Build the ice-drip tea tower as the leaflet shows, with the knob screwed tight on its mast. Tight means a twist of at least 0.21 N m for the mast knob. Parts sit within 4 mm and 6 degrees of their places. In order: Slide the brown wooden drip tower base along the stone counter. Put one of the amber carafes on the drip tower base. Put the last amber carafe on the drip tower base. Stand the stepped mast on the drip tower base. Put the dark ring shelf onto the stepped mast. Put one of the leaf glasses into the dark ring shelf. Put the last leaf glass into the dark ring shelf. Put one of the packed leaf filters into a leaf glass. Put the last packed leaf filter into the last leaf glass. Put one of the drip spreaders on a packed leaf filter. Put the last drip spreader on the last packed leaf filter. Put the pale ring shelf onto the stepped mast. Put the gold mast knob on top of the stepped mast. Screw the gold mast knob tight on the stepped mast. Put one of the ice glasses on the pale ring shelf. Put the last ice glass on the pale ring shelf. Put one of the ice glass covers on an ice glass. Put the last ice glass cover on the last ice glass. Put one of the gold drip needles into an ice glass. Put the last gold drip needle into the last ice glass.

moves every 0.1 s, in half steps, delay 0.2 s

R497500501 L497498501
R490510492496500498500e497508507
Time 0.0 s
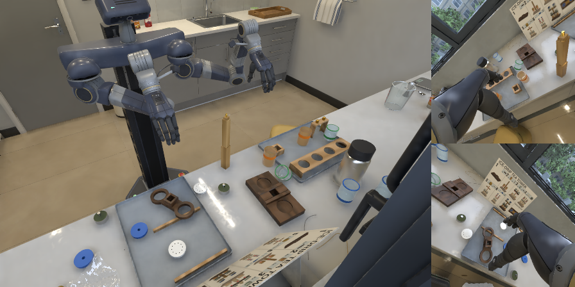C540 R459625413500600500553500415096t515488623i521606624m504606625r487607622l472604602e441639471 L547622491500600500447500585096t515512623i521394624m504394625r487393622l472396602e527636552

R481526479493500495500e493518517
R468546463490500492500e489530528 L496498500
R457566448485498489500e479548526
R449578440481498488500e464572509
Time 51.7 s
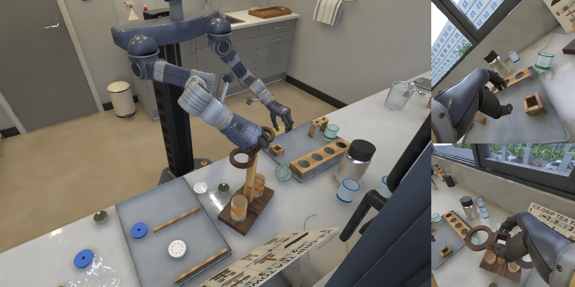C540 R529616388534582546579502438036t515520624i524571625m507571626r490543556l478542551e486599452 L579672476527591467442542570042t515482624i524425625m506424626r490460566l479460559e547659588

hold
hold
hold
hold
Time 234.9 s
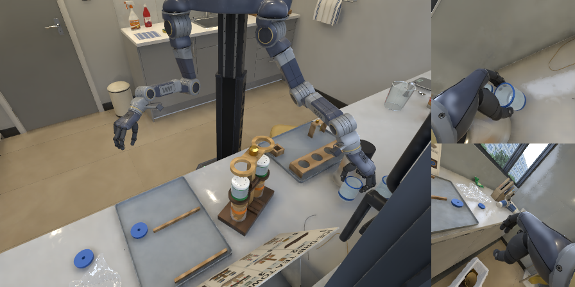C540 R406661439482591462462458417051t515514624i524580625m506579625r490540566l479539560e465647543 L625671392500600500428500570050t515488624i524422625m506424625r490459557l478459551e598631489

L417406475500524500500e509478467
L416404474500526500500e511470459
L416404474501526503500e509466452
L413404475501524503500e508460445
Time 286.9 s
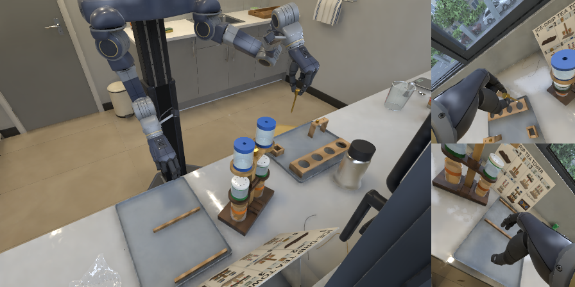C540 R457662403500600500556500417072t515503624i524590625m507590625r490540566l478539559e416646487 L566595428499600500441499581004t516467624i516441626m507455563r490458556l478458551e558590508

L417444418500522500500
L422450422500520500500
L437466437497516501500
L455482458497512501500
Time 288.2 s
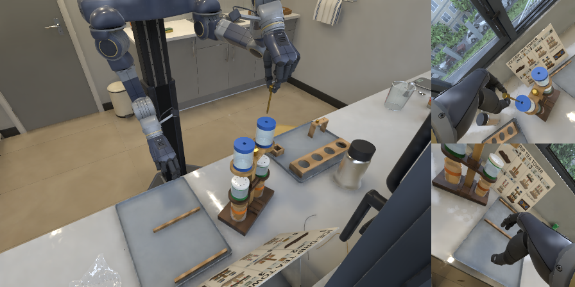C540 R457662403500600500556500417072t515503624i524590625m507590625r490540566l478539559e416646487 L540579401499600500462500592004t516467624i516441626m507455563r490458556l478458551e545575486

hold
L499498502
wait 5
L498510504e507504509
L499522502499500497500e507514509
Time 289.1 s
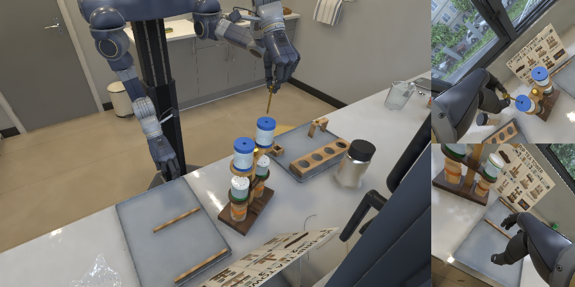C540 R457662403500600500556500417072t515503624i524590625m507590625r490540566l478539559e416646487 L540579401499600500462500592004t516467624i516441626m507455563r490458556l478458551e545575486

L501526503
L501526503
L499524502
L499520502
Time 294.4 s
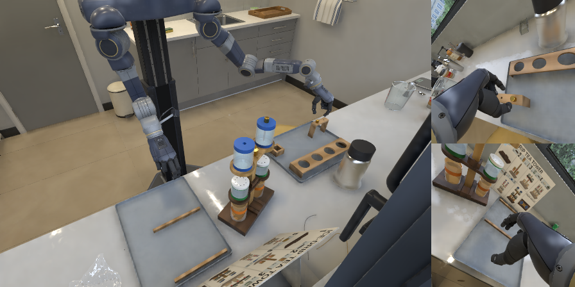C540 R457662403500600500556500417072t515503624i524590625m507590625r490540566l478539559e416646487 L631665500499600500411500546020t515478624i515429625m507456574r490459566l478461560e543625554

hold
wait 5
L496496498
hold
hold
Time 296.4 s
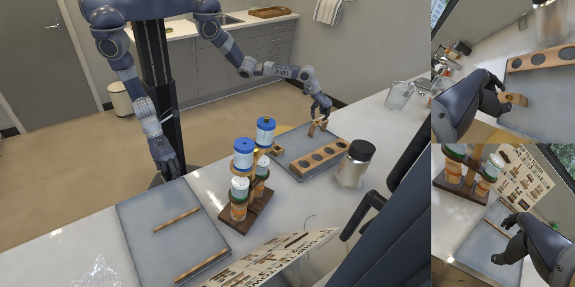C540 R457662403500600500556500417072t515503624i524590625m507590625r490540566l478539559e416646487 L631674500500600500411500546015t515475624i516432626m507456574r490459566l478461560e541627553

Lt500496500i500505500
Lt500496500i500505500
Lt499496500i500505500
Lt499501500i500506500
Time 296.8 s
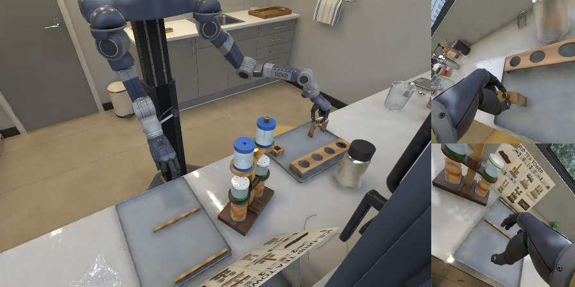C540 R457662403500600500556500417072t515503624i524590625m507590625r490540566l478539559e416646487 L631676500500600500411500546008t515470624i516438626m507456574r490459566l478461560e541628552

Lt500503500i501506500
Lt500497500i500503499
Lt501492498i501506497m500500498r500500499l501500499
L496496500t501488497i502510496m500500497r500500497l501500497
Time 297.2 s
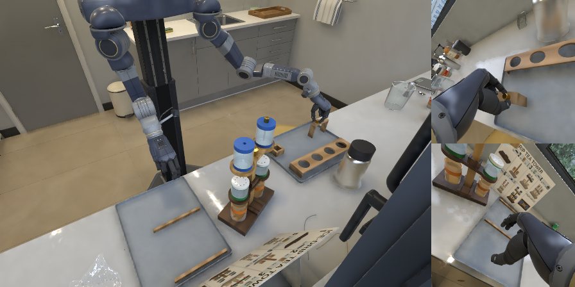C540 R457662403500600500556500417072t515503624i524590625m507590625r490540566l478539559e416646487 L631676500500600500411500546006t515470625i516442626m507456574r490459566l478461560e541628552

L496478500m500500497
L497456501m500500497r500500497l501500497
L497446501m500500497r500500497e512486512
L496446500m500500497l501499498
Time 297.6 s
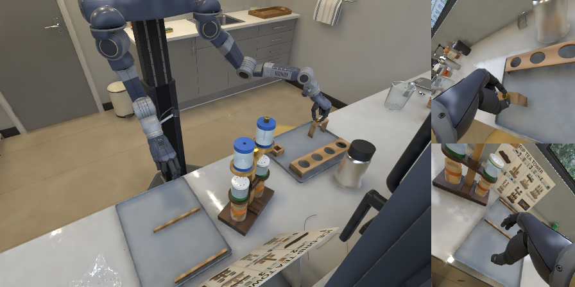C540 R457662403500600500556500417072t515503624i524590625m507590625r490540566l478539559e416646487 L631672500500600500411500546004t515468624i516442625m507456571r490459562l479461557e541627553

L497446501m500500497r500500497l500500498
L498448499
L498446499m500500497r500499497l500500498
L493448495
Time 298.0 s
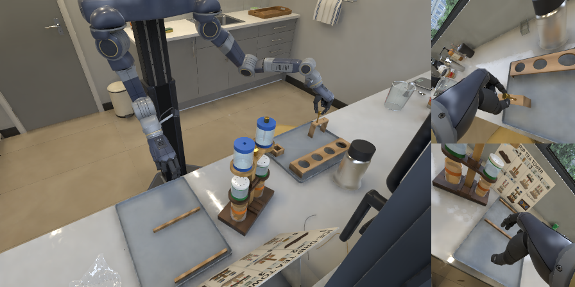C540 R457662403500600500556500417072t515503624i524590625m507590625r490540566l478539559e416646487 L631661500500600500411500546004t515468624i516442625m507456567r490460559l479460554e544624555

L475446470500504500500m500500497r500499498l500499498
L455444440500510500500
L441440422500512500500e514488482
L433436412500514500500m500499499r500499499l500499499e520484478
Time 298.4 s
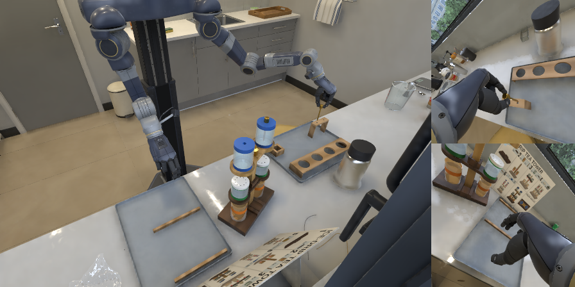C540 R457662403500600500556500417072t515503624i524590625m507590625r490540566l478539559e416646487 L626649493500600500413500549004t515468624i516442625m507456564r490458557l478459552e546623554

L431434411500514500500e524480469
L431434411500514500500e527476461
L432432409500514500500
L432432409499514502500
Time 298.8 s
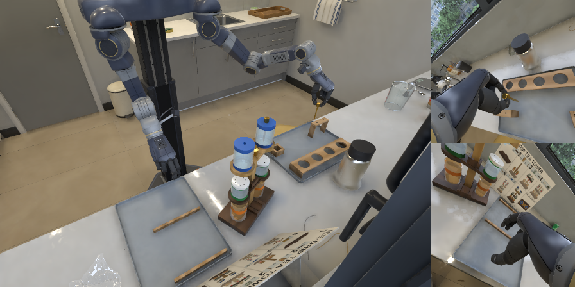C540 R457662403500600500556500417072t515503624i524590625m507590625r490540566l478539559e416646487 L611635474501600500419501558004t515468624i516442625m507455563r490458556l478458551e550619547

L433432412499514502500
L433432412500514500500
L431432411500514500500e525450435
L432432409500514500500e520446430
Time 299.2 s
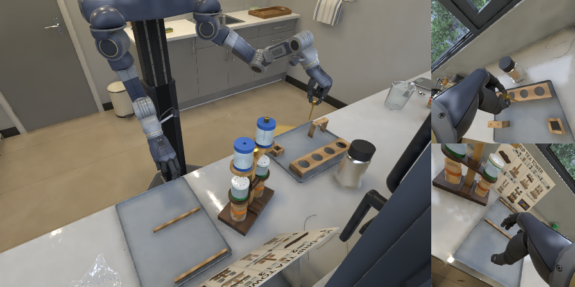C540 R457662403500600500556500417072t515503624i524590625m507590625r490540566l478539559e416646487 L597621454500600500425500566004t515468624i516442625m507455563r490458556l478458551e556611534

L433432410500514500500e512444423
L431432411500514500500e503444419
L431432411498514499500e497442419
L431432411498514499500
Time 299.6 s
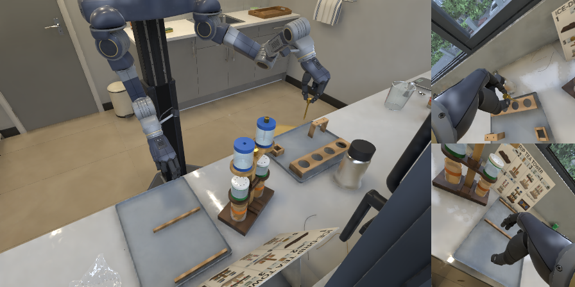C540 R457662403500600500556500417072t515503624i524590625m507590625r490540566l478539559e415646487 L582606434500600501433500574004t515468624i516442625m507455563r490458556l478458551e559599518

L431432411500514500500
L431434411500514500500t502490497i501509497r499499500
L428436412498514499500
L426440413498514499500
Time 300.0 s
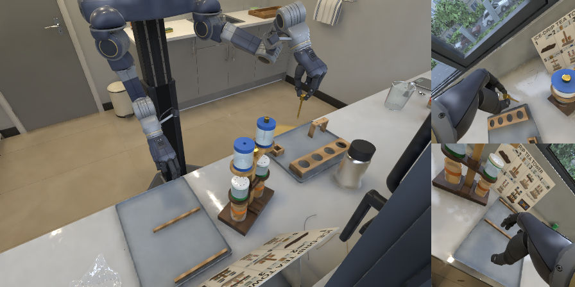C540 R457662403500600500556500417072t515503624i524590625m507590625r490540566l478539559e416646487 L567592414500600501441500581004t515468624i516442625m507455563r490457556l478458551e554585499

L418448416498514499500e447436428
L408458419498514499500
L402470423498514499500
L396482427498514499500
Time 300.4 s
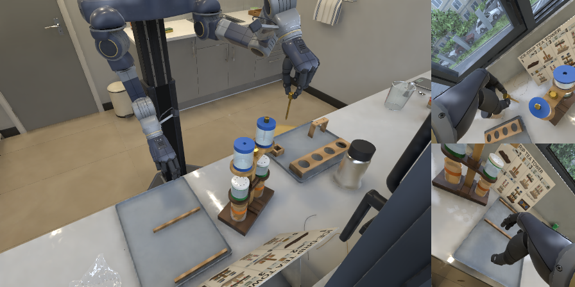C540 R457662403500600500556500417072t515503624i524590625m507590625r490540566l478539559e416647487 L549581395500600500450500587004t515468624i516442625m507455563r489457556l478458551e542571483

L396492433498512499500
L401496442498512499500
L421498456498510499500
L445498471498506499500
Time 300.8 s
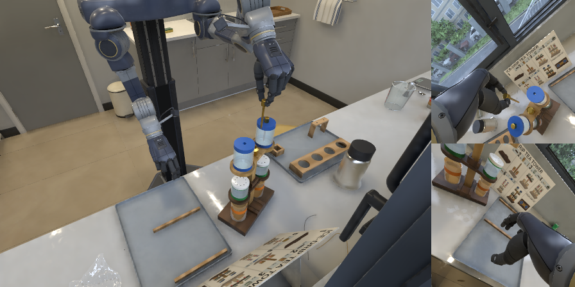C540 R457662403500600500556500417072t515503624i524590625m507590625r490540566l478539559e416647487 L526578379500600500459500591004t515468624i516442625m507455563r489457556l478458551e524565472

L475500487
L494498500
hold
hold
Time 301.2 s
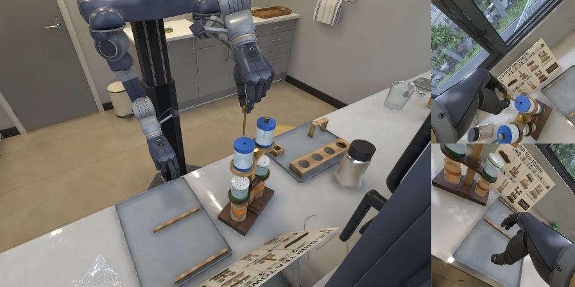C540 R456662403500600500556500417072t515503624i524590625m507590625r490540566l478539559e416647487 L519578375501600500461501592004t515468624i516442625m507455563r489457556l478458551e518562470

hold
L498498504500502500500
hold
hold
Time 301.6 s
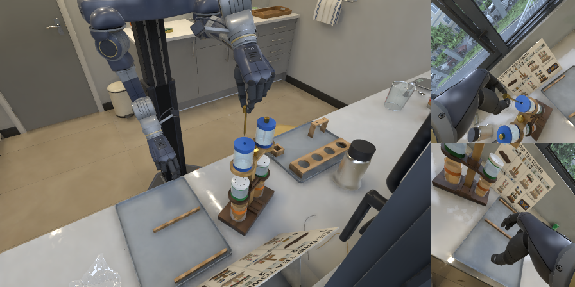C540 R457662403500600500556500417072t515503624i524590625m507590625r490540566l478539559e416647487 L519578375501600500462501593004t515468624i516442625m507455563r489457556l478458551e518562470

hold
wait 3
L501500507
L503500508
hold
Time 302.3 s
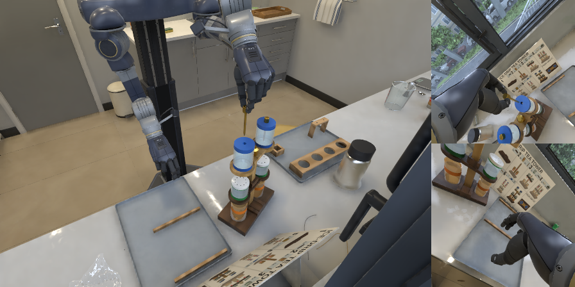C540 R457662403500600500556500417072t515503624i524590625m507590625r490540566l478539559e416647487 L519578375501600500462501593004t515468624i516442625m507455563r489457556l478458551e518562470

hold
hold
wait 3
L498510504
L499522502499500502500
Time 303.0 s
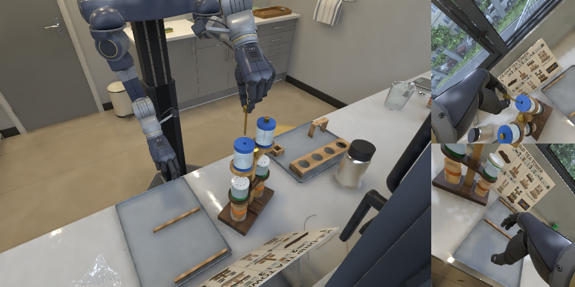C540 R457662403500600500556500417072t515503624i524590625m507590625r490540566l478539559e416647487 L519579375501600500462501593004t515468624i516442625m507455563r489457556l478458551e519563470

L502528501
L502526501497500501500e516514504
L501522503e516512504
L500520504e507516503
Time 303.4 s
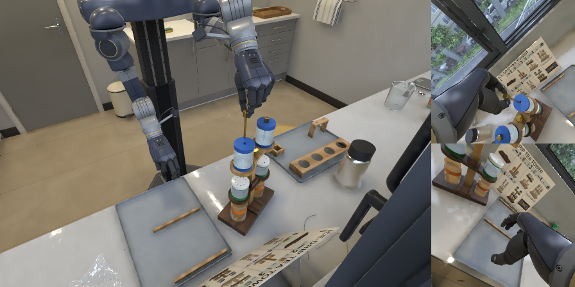C540 R457662403500600500556500417072t515503624i524590625m507590625r490540566l478539559e416646487 L519583375500600499462501593004t515468624i516442625m507455563r489457556l478458551e521567470

L498512504
hold
hold
hold
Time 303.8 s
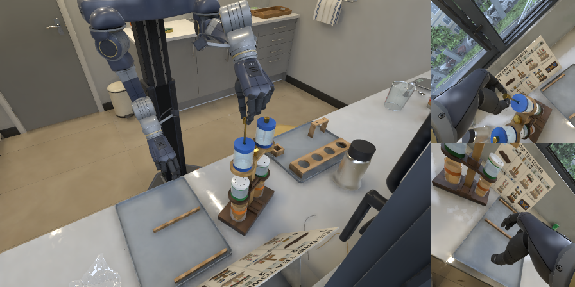C540 R457662403500600500556500417072t515503624i524590625m507590625r490540566l478539559e416647487 L519587375500600498462501593004t515468624i516442625m507455563r489457556l478458551e522569471

L500518504
L500538506
L502548505
L500550504
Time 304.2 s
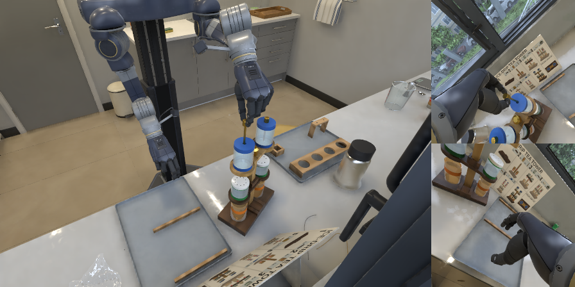C540 R456662403500600500556500417072t515503624i524590625m507590625r490540566l478539559e416647487 L519591375500600499462501593004t515468624i516442625m507455563r489457556l478458551e524572471

L500550504
L500544504
L500532504
L498522506
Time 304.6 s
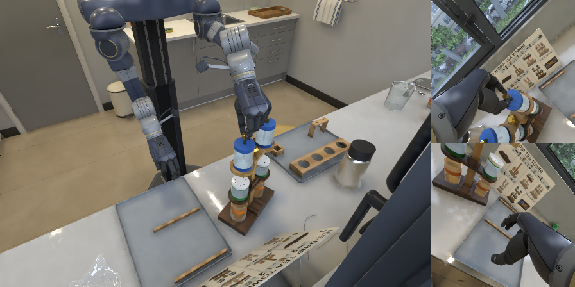C540 R457662403500600500556500417072t515503624i524590625m507590625r490540566l478539559e416647487 L520602375500600499462501593004t515468624i516442625m507455563r489457556l478458551e526580473

hold
hold
hold
hold
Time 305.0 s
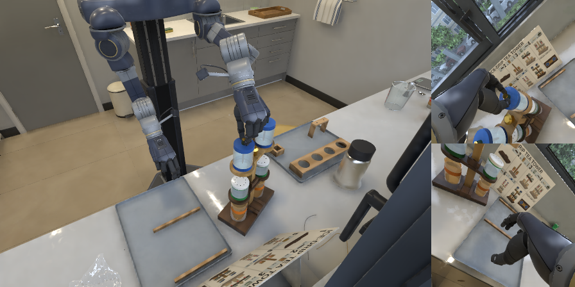C540 R457662403500600500556500417072t515503624i524590625m507590625r490540566l478539559e416647487 L520605376500600498462501593004t516468624i516442625m507455563r489457556l478458551e526582473

Lt500495499i500504499
L501502503500498500500t500501500i500501500
Lt500502500i500499500
L498500504t500503500i500497500
Lt500503500i499496500
L498492504t500507500i499491500m500500502r500501502l500501501
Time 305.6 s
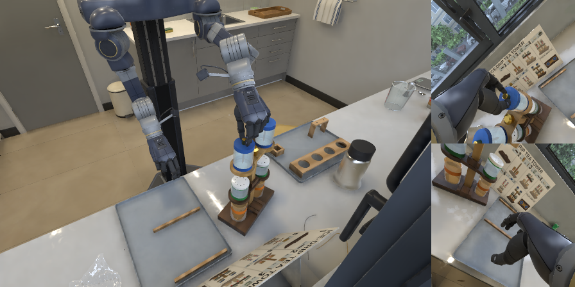C540 R457662403500600500556500417072t515503624i524590625m507590625r490540566l478539559e416647487 L520605376500600499462501592007t515470624i516440626m507455563r489457556l478458551e526582473

L498470504t500504500m500502506r500500504l501503503
L500446504m500501504r500501504l501502505
L502430510i500498500m499501506
L509430521m499500505r501503504
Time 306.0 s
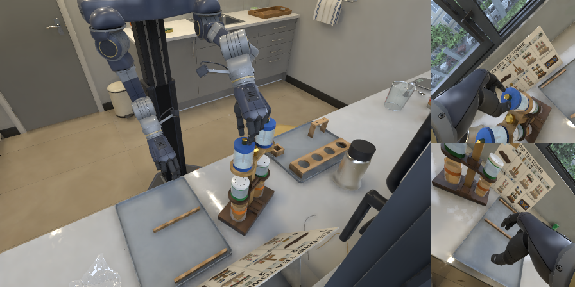C540 R457662403500600500556500417072t515503624i524590625m507590625r490540566l478539559e416647487 L520601376500600498461501592016t515475624i515432626m507456567r490457559l478461553e526580473

L523448549m500500505r500502504l500500502e537486520
L539472574t500501500m500500502r500501505
L548490589m500500502r500500502l500500502
L547498591r500500502
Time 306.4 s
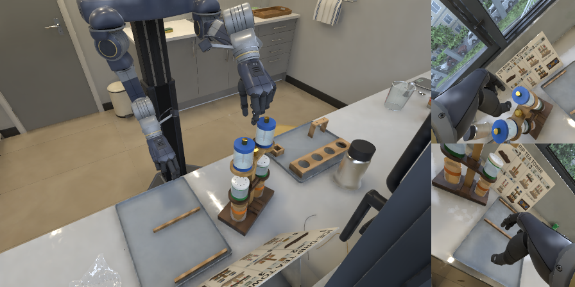C540 R456662403500600500556500417072t515503624i524590625m507590625r490540566l478539559e415646487 L525588385500600498462502592017t515475624i515431626m506457573r490460564l478461557e533576477

L537500574l501500502
L524500553
L510500528
L502502510
